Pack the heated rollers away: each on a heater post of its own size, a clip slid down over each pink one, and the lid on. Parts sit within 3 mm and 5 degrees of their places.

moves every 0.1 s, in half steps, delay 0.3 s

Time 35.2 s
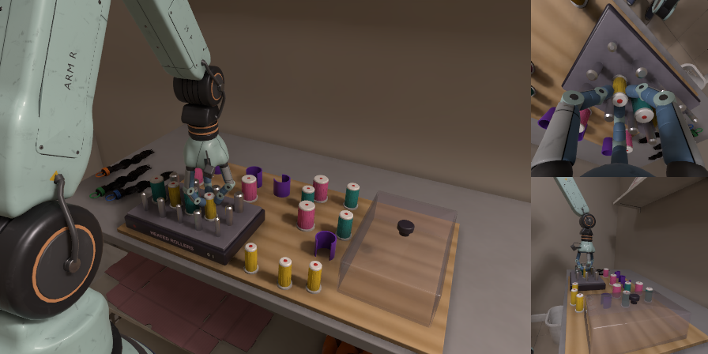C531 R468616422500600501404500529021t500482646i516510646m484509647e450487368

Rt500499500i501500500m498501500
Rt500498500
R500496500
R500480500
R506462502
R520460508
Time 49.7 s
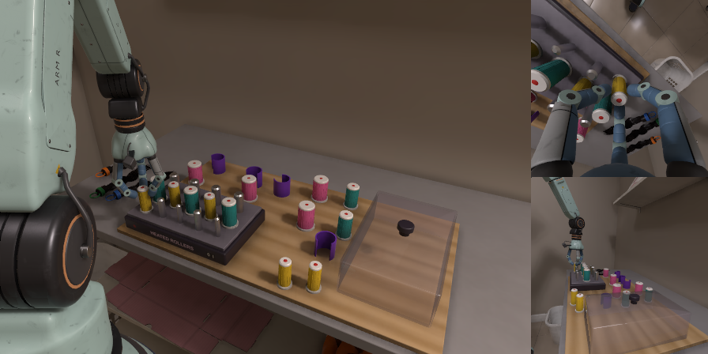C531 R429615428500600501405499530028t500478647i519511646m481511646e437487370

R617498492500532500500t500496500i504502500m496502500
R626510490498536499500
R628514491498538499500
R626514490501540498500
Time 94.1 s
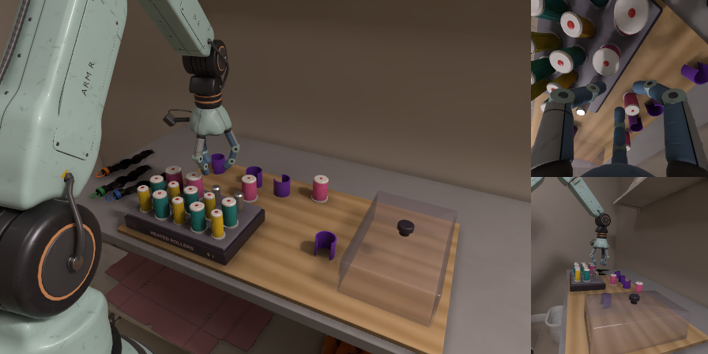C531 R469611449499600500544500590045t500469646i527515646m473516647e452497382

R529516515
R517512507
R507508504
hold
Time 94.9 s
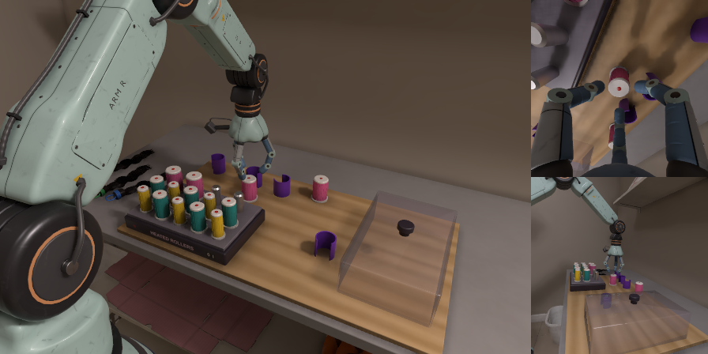C531 R488619458500600500544500590049t500467646i528516646m472516646e461508391

R500532500t500504499i495497499m505497499
R500536500t500504500i497498500m503498500
R500528500t500503499i496498499m504497499
R500512500t500503501i498499501m503498501
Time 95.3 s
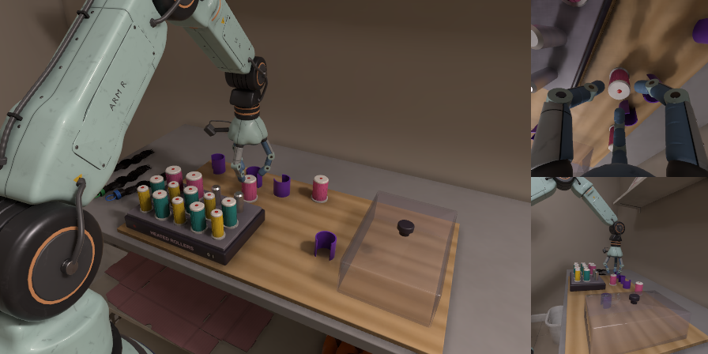C531 R487621458500600501544500590049t500467646i528516646m472516646e462509392

R500506500t500503501i497498501m503498501
Rt500503501m503499501
Rt500501499i498499499m502499499
Rt500504498i494496497m508496497
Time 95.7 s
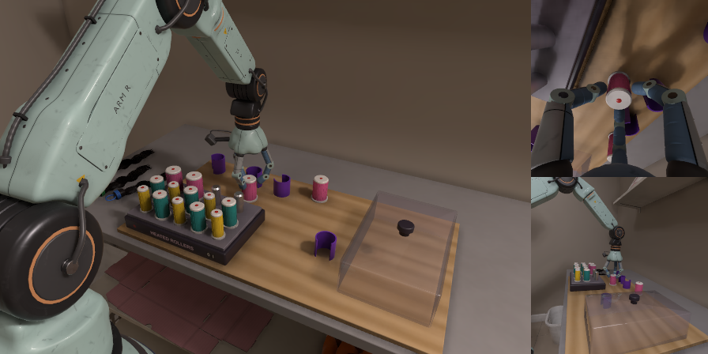C531 R487627458500600501544500590040t500471646i525514646m476514646e462512394

Rt500505498i493496497m508495496
Rt500506498i492496497m509495496
R500498500t500507497i491496496m509495495
R500482500m509495496
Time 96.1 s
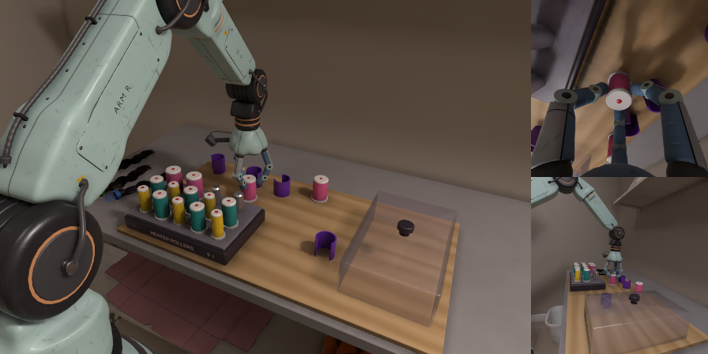C531 R487627458500600501544500590035t500474646i522512646m478513646e462512394

R497462497
R491436487t500506498i492496497
R482418476
R465420456
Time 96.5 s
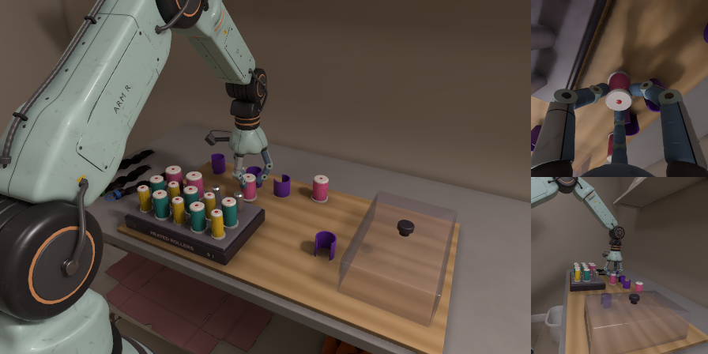C531 R487626458500600501544500590033t500475645i521512645m479512646e462511393

R452428439t500508497i490495496m511494495
R446444431m511493495
R447462434t500510497i488494495m513492494
R457478447t500510496i487493494m514492493
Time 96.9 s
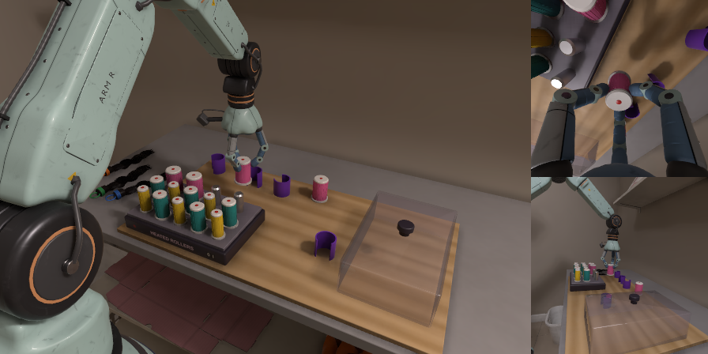C531 R483610453500600501544499590033t500475645i521512645m479512646e458500384

R469492464
R481504480
R491510489
hold
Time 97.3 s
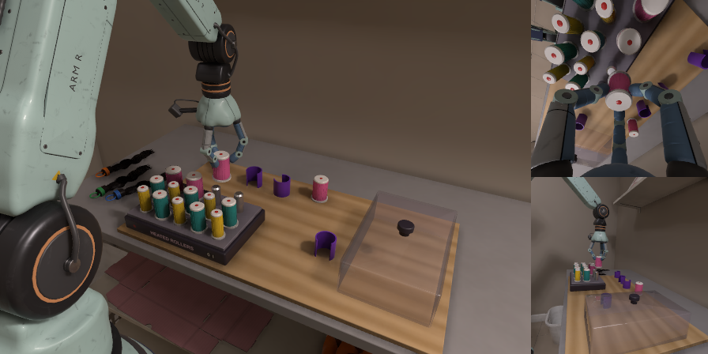C531 R472601439500600501544499590032t500475645i520512645m479512646e451489370

hold
R500500500
hold
R500502500
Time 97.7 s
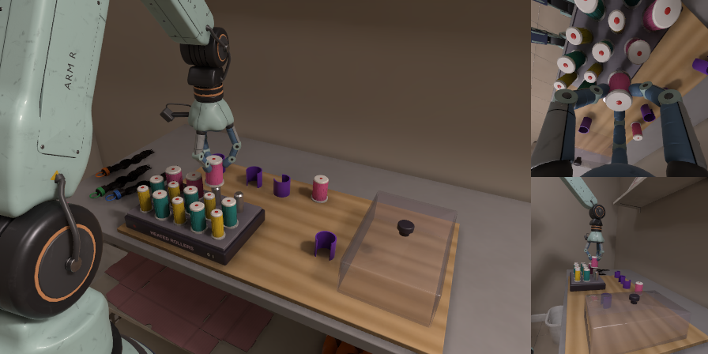C531 R470602435500600501544499590031t500476645i520511645m479512645e450488369

R502506501
R504512499
R504518499
R502522501
R498530501
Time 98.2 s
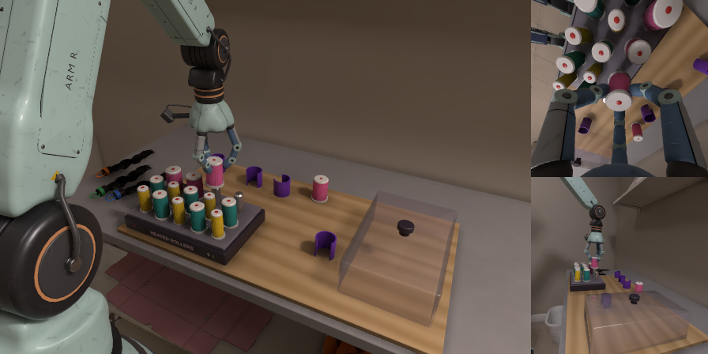C531 R470603436500600501544500590031t500476645i520511645m479512645e450488369

R496540501
R496544501
R498542501t500508497i489495496m512492495
R498530499t500507497i490496496m510493495
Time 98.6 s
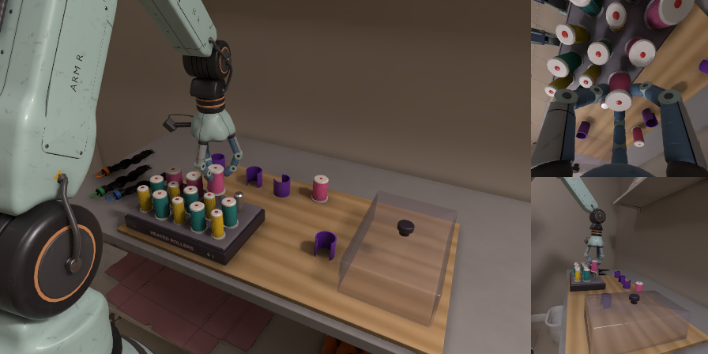C531 R470609436500600501544500590031t500476645i520511645m479512645e451490372

R498516499t500505498i493497497m507495497
Rt500502499i498499499m503498499
R500500500t500499500i501500500m500501500
Rt500498500i502501500m499501500
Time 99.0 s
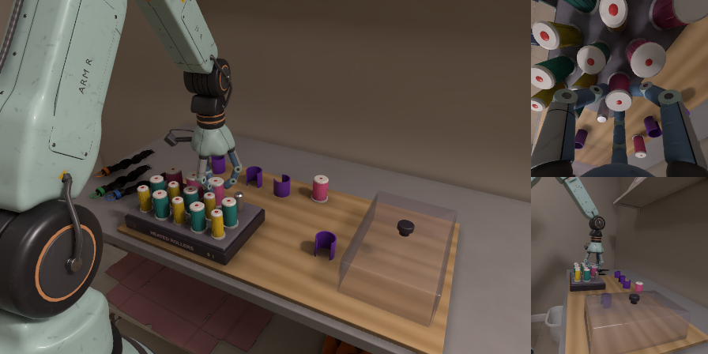C531 R470617436500600500544500590032t500475645i520512645m479512645e452493377

Rm499501500
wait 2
R502478501
R508458502
R527456508
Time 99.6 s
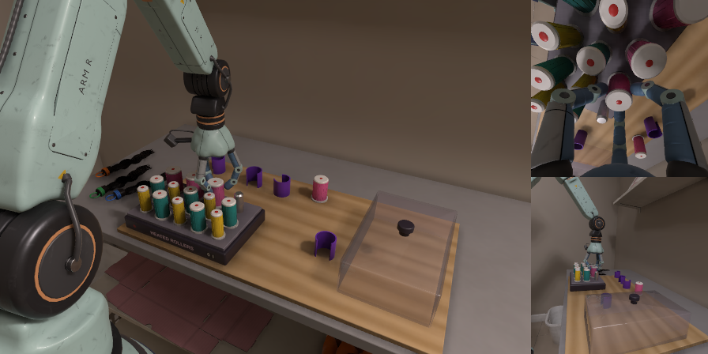C531 R469617436500600501544500590037t500473645i523513645m477513646e452493377

R549470517499502502500t500498500i502501500m497501500
R577490528t500497501i503502501m496502501
R602510535t500495501i505503501m495503501
R612518538
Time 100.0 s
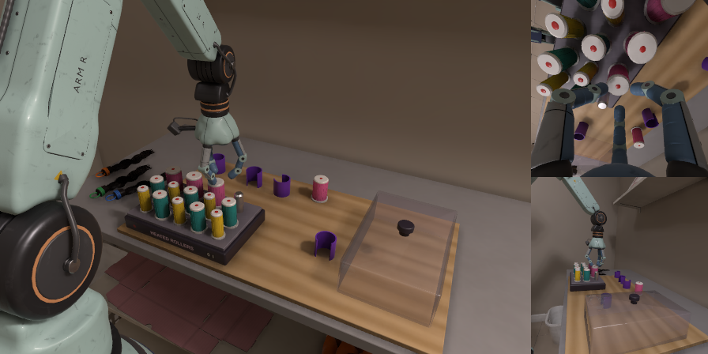C531 R473609437500600501544499590037t500473645i523513645m477513646e452491374

R615518541501500498500
R617518542
R617518540t500499500
R616520539
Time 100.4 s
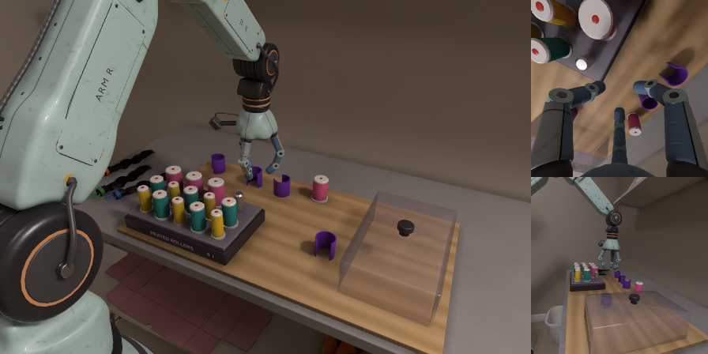C531 R496611445498600500544500590047t500468646i527516646m473516646e462498380

R606520536
R587520531m499500500
R564516524
R538512514
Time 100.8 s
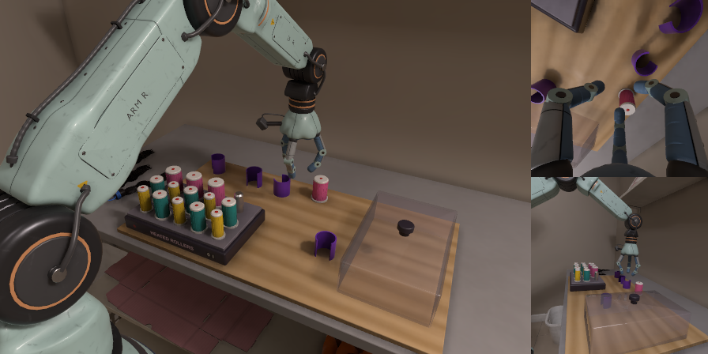C531 R521615454499600500544501590048t500467646i528516646m472516646e476513388

R520512508
hold
R502502501
hold
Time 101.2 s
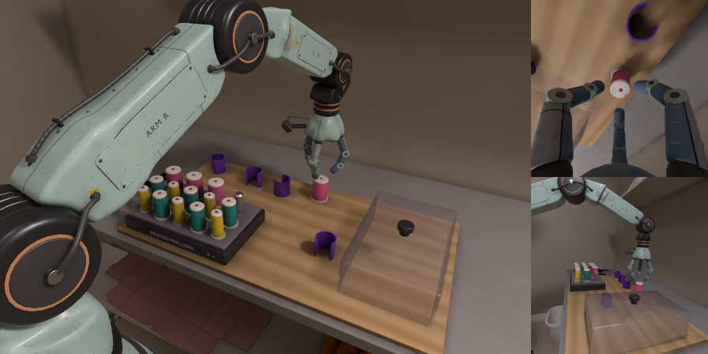C531 R533618458499600500544500590049t500467646i528516646m471516646e484527393

hold
R500510500
R500522500
R500534500t500503499i495498499m505497499
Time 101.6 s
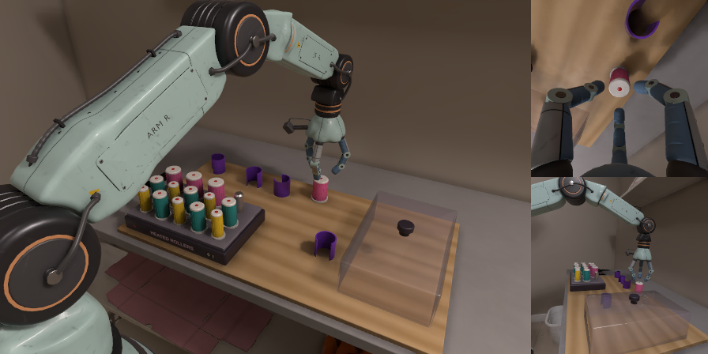C531 R534619459500600501544500590049t500467646i528516646m471516646e485528393

R500538500t500504500i497499500m504498500
R500526500t500503499i496498499m505498499
R500514500t500502501i498498501m503499501
R500506500t500503501i497498501m503498501
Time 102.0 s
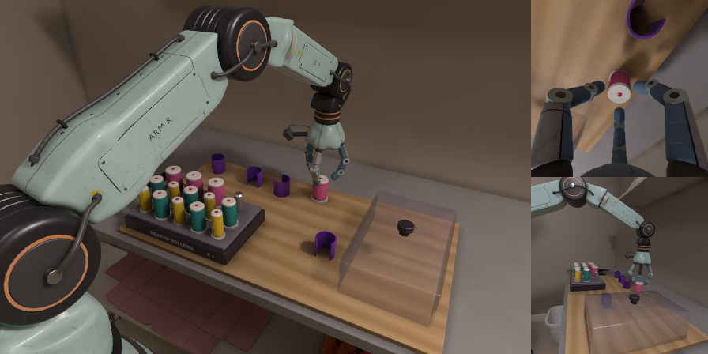C531 R534624459499600501544500590045t500468646i526515646m473515646e485530394

R500504500m503498501
Rt500502500i499500500m501499500
Rt500504498i494496497m506496497
Rt500508497i489493495m511493495
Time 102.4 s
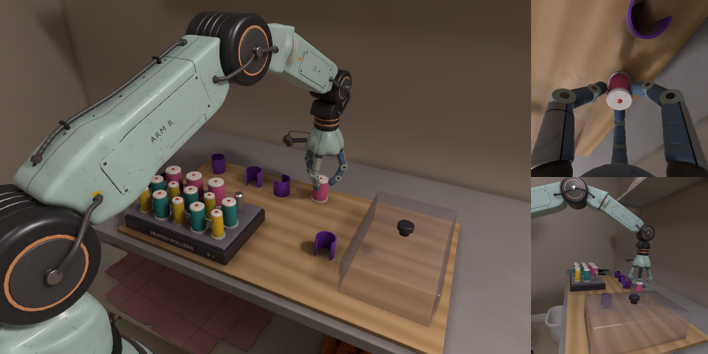C531 R534627459500600501544500590038t500472647i523513647m477513647e486532394

Rt500511496i486492494m514492493
R498496499t500512495i485492493m515492493
R486484492
R470472482500502500500
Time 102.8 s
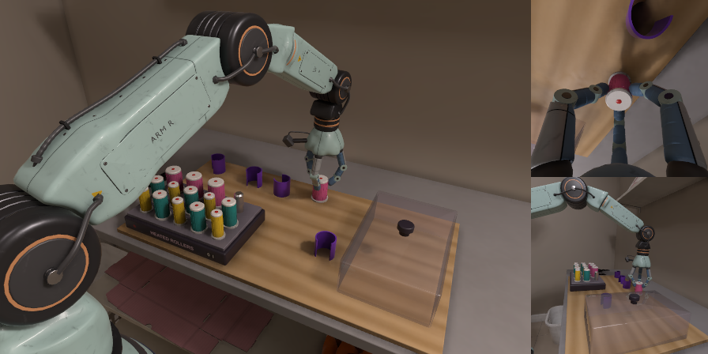C531 R534627459500600501544500590032t500474646i521512646m479511646e486532394

R447458469500510500500t500511496
R425450456500518500500i486491494
R411444448500522500500
R404444444500526500500
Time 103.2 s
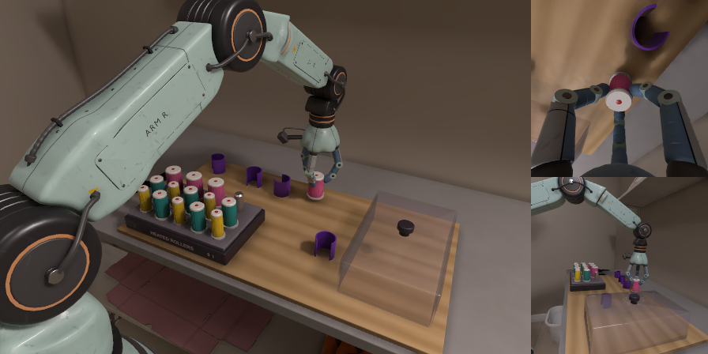C531 R529623456500600501546499589031t500475646i520512645m480511645e484526393

R404448444498528501500
R403450441498528501500
R404452444498526501500
R409456447499522502500
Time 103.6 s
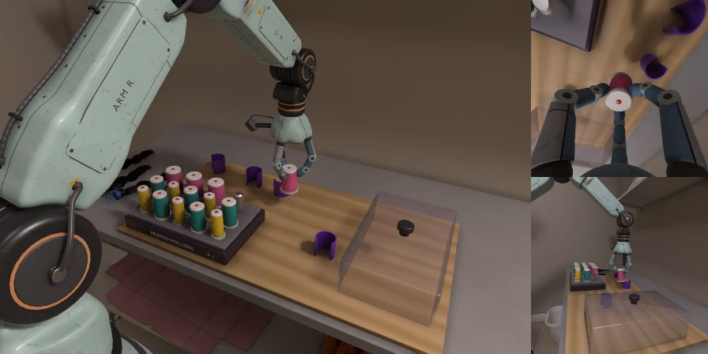C531 R510612444501600502561498579031t500475646i520512646m480511645e471505383

R427472457499516502500
R449486470497512503500
R469500484
R485508493499502502500
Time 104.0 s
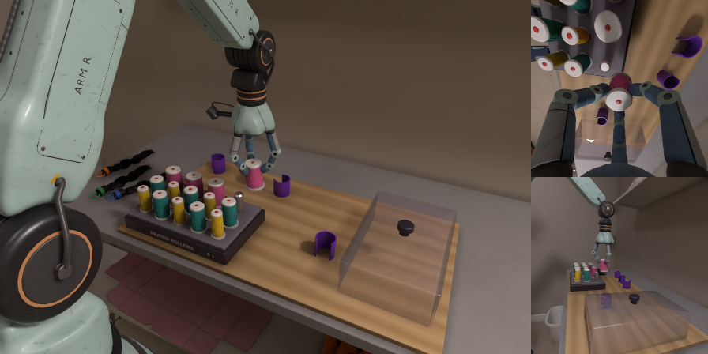C531 R490602432501600502574498567031t500475646i520512646m480511645e458490370

R495508496
hold
R500500500
hold
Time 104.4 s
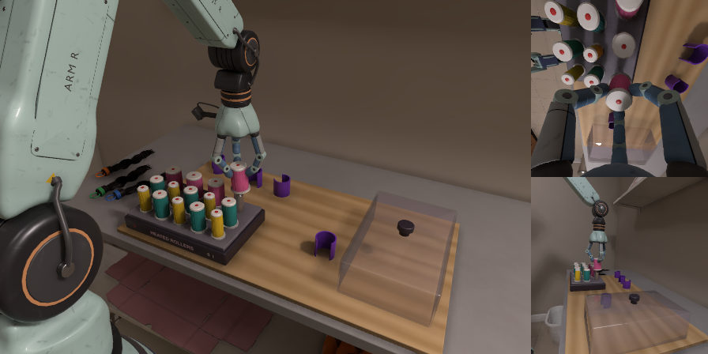C531 R484602428500600501577500564031t500475646i520512646m480511645e454487366

hold
R496506499
R494514498
R496518501
R499520502
R502530501
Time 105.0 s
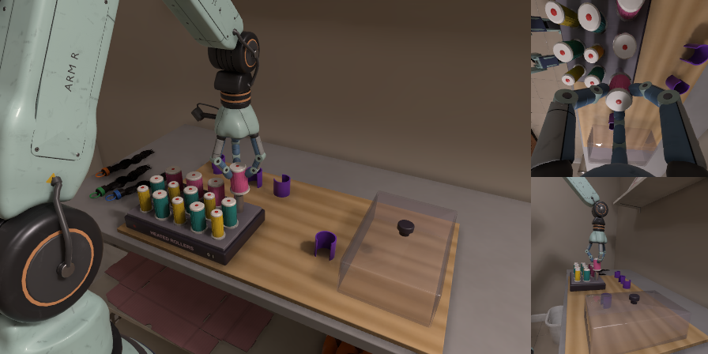C531 R483603428499600501577500564031t500475646i520512646m480511645e454487366

R504540501
R504544501m513492494
R501540502t500508497i490494495m510494496
R499528502t500503499i496498499m503498499
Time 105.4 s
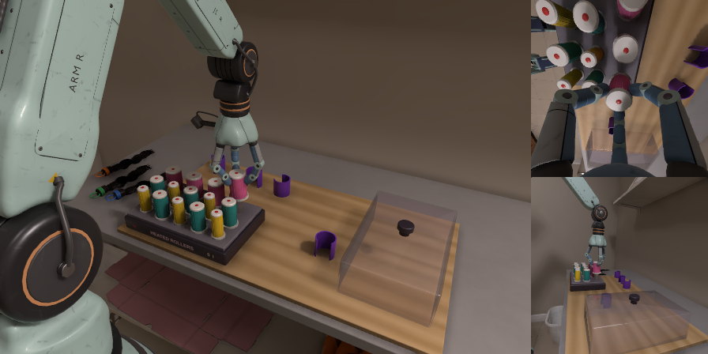C531 R483608428499600501577500564031t500475646i520512646m480511645e455489369

R500516500t500499500i501500500m499501500
Rt500497500i503501500m498502500
Rt500497500
Rm499501500
